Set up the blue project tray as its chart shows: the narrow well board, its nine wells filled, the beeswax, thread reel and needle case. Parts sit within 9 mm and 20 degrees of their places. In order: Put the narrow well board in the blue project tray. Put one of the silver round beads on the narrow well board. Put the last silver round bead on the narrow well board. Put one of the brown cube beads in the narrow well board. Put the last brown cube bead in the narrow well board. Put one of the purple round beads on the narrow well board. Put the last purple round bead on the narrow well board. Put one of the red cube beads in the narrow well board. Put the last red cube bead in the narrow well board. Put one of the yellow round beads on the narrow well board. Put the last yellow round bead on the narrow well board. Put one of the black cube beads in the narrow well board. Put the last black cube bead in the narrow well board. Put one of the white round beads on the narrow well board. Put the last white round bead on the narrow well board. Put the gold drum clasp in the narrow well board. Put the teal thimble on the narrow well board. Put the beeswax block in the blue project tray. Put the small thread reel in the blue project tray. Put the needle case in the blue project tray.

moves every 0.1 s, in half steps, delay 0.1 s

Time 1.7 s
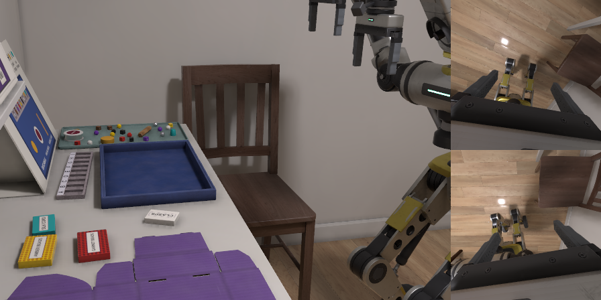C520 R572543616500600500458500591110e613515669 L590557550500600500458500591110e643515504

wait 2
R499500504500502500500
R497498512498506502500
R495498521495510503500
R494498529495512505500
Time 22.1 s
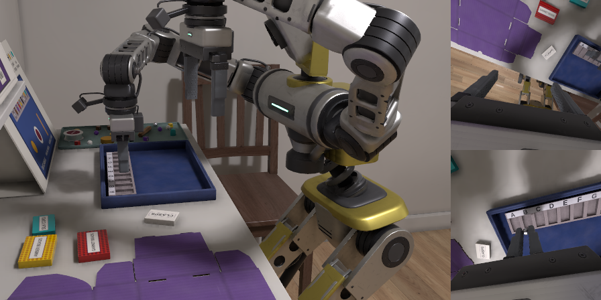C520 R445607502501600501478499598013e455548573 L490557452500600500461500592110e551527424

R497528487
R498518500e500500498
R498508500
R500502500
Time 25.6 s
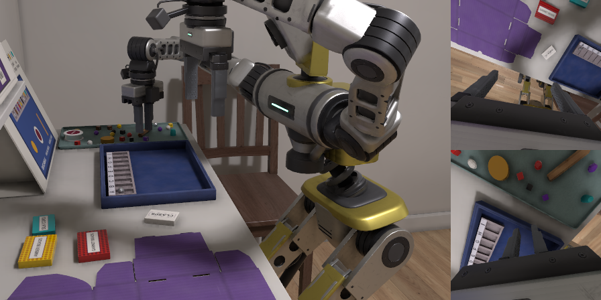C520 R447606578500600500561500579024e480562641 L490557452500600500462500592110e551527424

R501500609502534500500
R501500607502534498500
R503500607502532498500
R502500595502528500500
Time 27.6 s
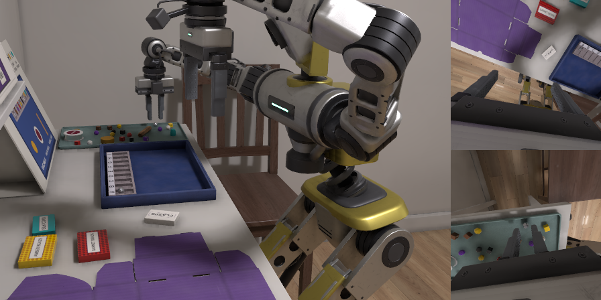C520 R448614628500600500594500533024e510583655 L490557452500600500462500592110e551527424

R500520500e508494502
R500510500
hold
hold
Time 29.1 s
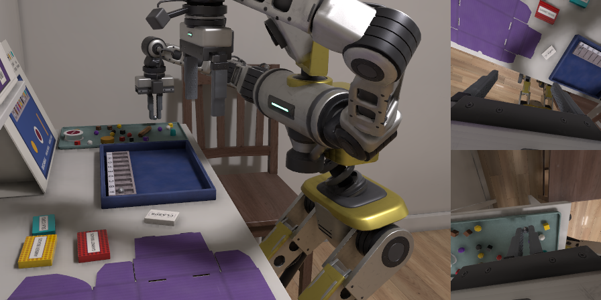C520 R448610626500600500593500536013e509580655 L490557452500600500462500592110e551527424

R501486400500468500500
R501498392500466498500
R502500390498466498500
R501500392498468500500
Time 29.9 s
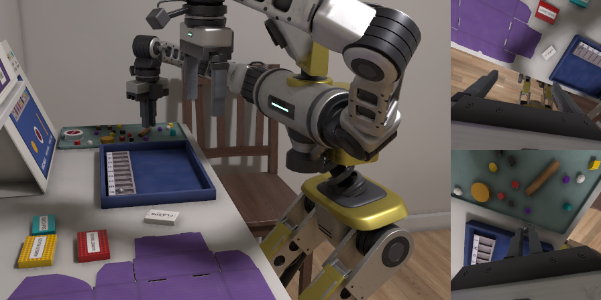C520 R448606583500600500566500575013e482570644 L490557452500600500462500592110e551527424

R501500392500468500500e428472429
R500500389498466500500e433470422
R499500391498466500500
R501500392500466500500
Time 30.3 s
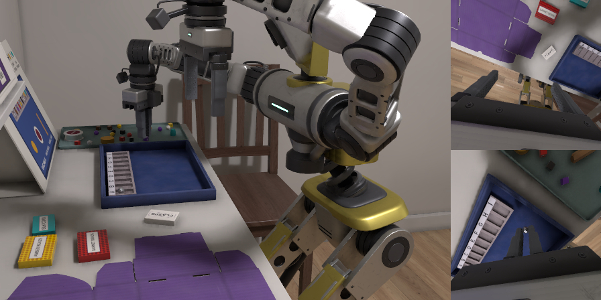C520 R449606560500600501546499589012e467564628 L490557452500600500461500592110e551527424

R501500392500468502500
R501500392498468502500
R501500392498466500500e468484403
R501500392498466500500
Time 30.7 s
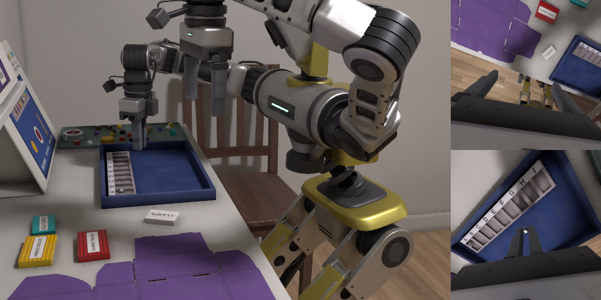C520 R449606537500600501523499597013e455561607 L490557452500600500462500592110e551527424

R501498392500468502500
R501502392500468502500
R500504396498466500500
R501514410498468500500
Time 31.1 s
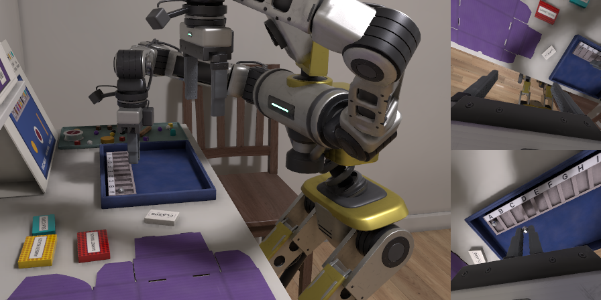C520 R449606513500600501499499600013e451559585 L490557452500600500462500592110e551527424

R500524433498474502500
R498528463500482502500
R498526489
R498518500500498500500
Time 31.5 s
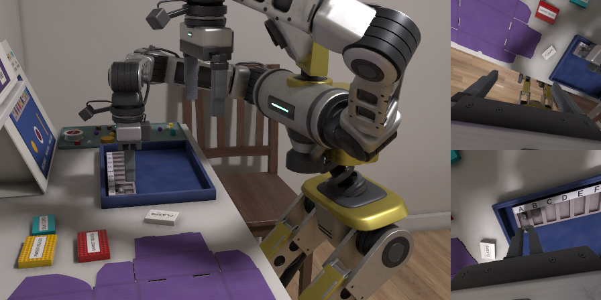C520 R450610498500600500479500598013e452561570 L490557452500600500462500592110e551527424

R500510502
hold
hold
hold
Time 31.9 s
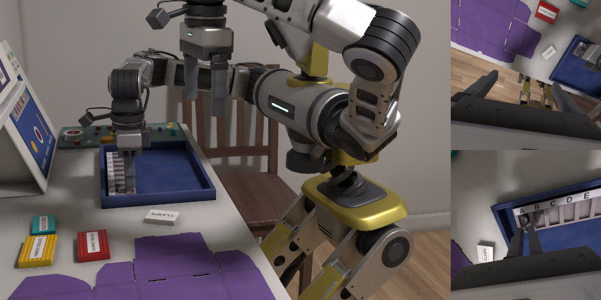C520 R450613498500600500478500598013e451563570 L490557452500600500462500592110e551527424

R500506502
R502514502
R502516502
R500510502498498500510
R498504500498498500507
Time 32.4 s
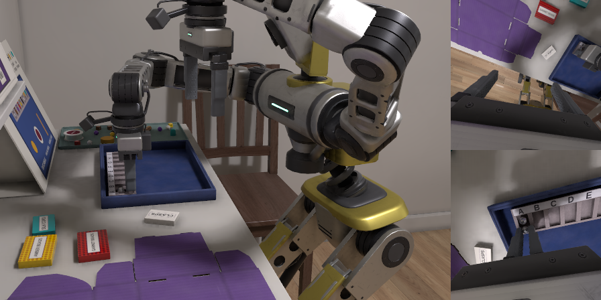C520 R450615499500600500478500598013e451564571 L490557452500600500462500592110e551527424

R500502500500500500500
hold
hold
hold
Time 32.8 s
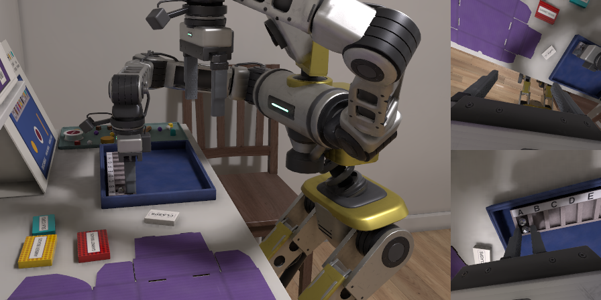C520 R450616499500600500478500598020e451564571 L490557452500600500462500592110e551527424

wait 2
R500478500
R497458503500502500503
R487452530500506500500
R479460561500510500500
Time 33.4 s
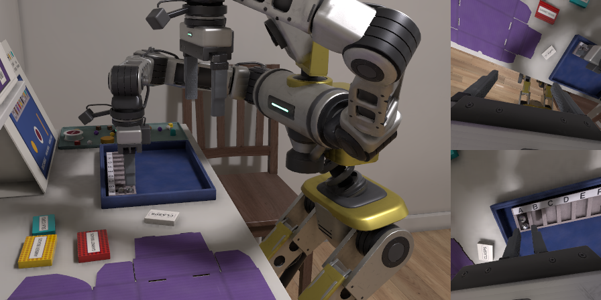C520 R449610500500600500479500598023e451562571 L490557452500600500462500592110e551527424

R469476587500514500500
R464492601500516500500e502496595
R460498606500516500500
R460500606500516500500
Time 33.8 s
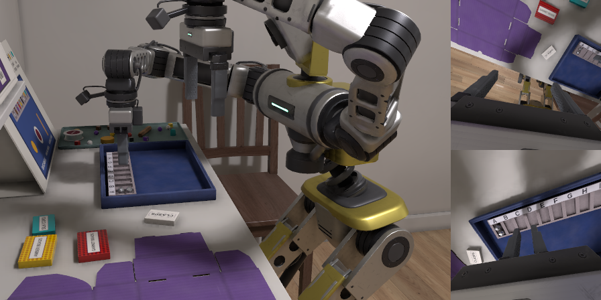C520 R442606519500600500489500599023e451560587 L490557452500600500462500592110e551527424

R460500606500516498500
R460500608502516498500
R460500608502516500500
R462502606502516500500
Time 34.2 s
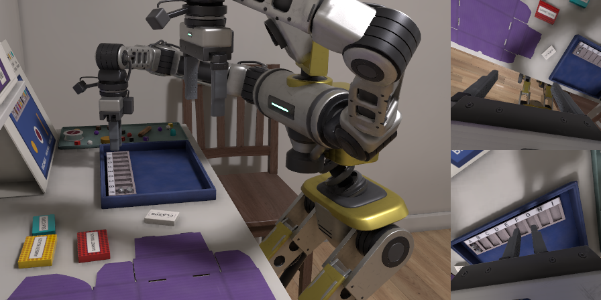C520 R434606542500600500501500600023e455563607 L490557452500600500462500592110e551527424

R460500606500516500500
R460500606500516500500e537506563
R460500608502516500500e539502558
R460500606502516500500
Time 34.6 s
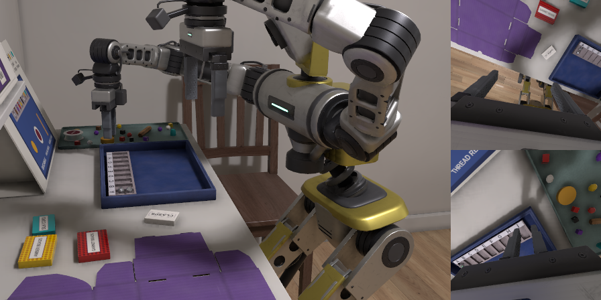C520 R425606564500600499513501599023e463565623 L490557452500600500461500592110e551528424

R460500606500516500500
R460500606500516500500
R460500606500518500500
R460500606502518500500
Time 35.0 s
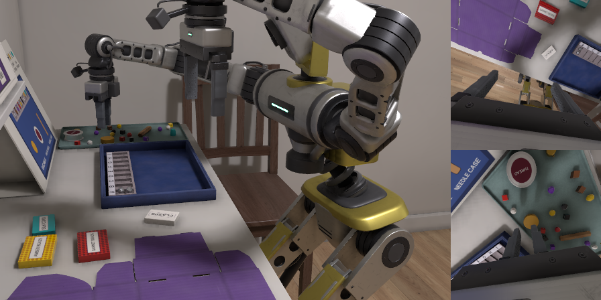C520 R417606587500600499525501597023e470567632 L490557452500600500462500592110e551528424

R462500608502516500500
R463502604502516500500
R466506591500514500500
R472512572500512500500
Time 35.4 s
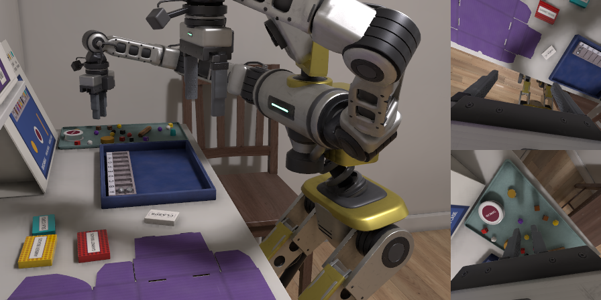C520 R409606610500600500536500593023e473569636 L490557452500600500462500592110e551528424

R483518541502508500500
R494522517502504500500
R499516504
R500508500
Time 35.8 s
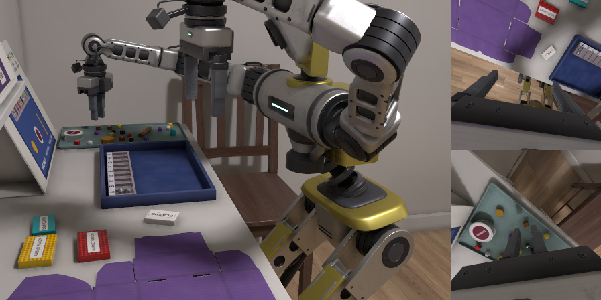C520 R406610618501600500541500591023e474570637 L490557452500600500462500592110e551528424

hold
hold
hold
R498514498500504502500
R498528498500508502500
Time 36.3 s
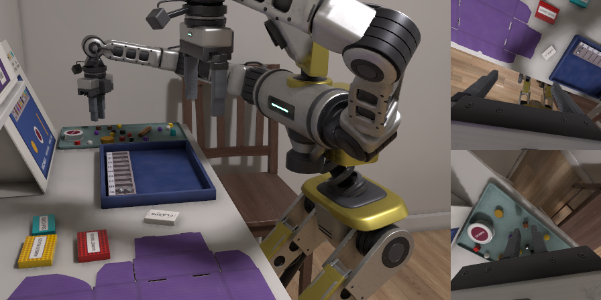C520 R406611618500600500541500591023e474570637 L490557452500600500462500592110e551528424

R500530500
R500522500
hold
R500504500
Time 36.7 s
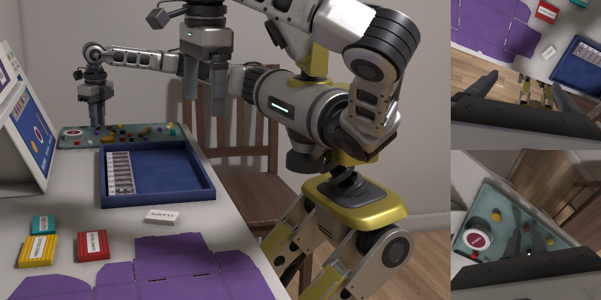C520 R406616617499600500544500590023e474571637 L490557452500600500462500592110e551528424

R500500500
R500500500500500500478
hold
R500500500
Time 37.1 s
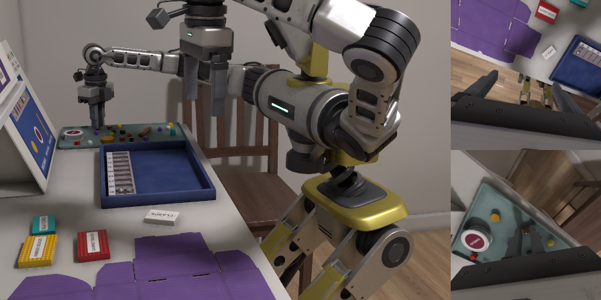C520 R406617617500600500544500590011e475571638 L490557452500600500462500592110e551528424

hold
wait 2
R500480500
R503458497
R510450472500494500500e497480495
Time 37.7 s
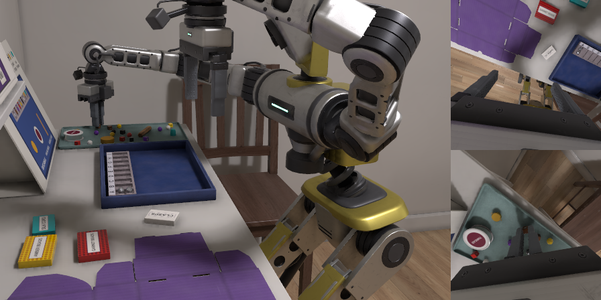C520 R406614617499600500544501590011e474571637 L490557452500600500462500592110e551528424

R519456443500488498500
R526472418500484498500
R531490404500484500500
R532498399500484500500
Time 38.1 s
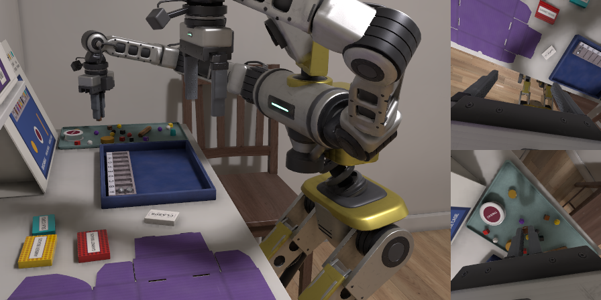C520 R410606604500600500536500593011e473568636 L490557452500600500462500592110e551527424

R533500397500484500500
R533500397498482500500
R535500397498482500500
R534500399500484500500e470486461
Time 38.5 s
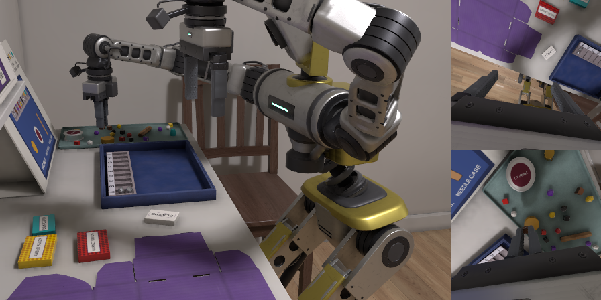C520 R417606582499600500524500597011e469567632 L490557452500600500461500592110e551527424

R533500397500484498500
R533498397498482500500
R532500399498482500500
R532502399500484500500
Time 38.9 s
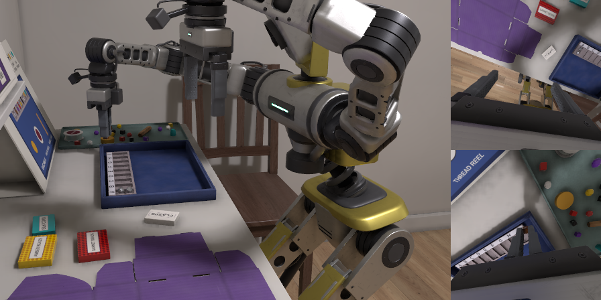C520 R425606560500600500512500599011e462565622 L490557452500600500462500592110e551528424

R533500397500484500500
R535500397498482500500e472486430
R534500399498482500500
R532500399500484500500
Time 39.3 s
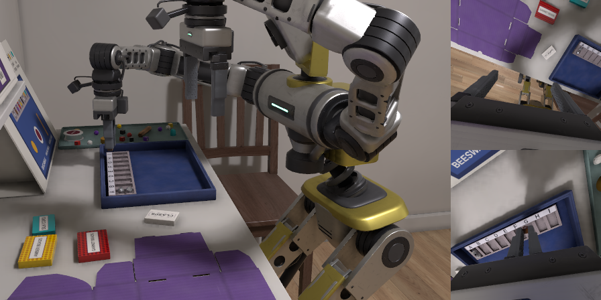C520 R432606538500600500499500600011e455563608 L490557452500600500462500592110e551527424

R532500399500484500500
R532500399498484500500
R532502401498484500500
R527512414500484500500
